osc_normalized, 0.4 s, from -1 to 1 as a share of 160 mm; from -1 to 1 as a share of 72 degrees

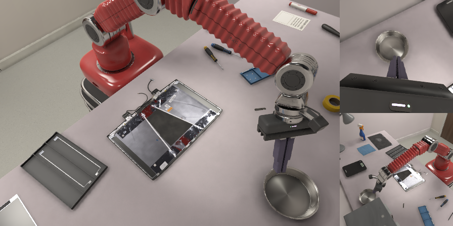R 822 -49 87, 31 -27 -91, -64 -77 1, 3. Camera 797 -412 720, -43 39 -82, 74 67 -6

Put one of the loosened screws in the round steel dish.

[0.212, -0.045, -0.247, -0.005, -0.004, 0.048, 0.91]
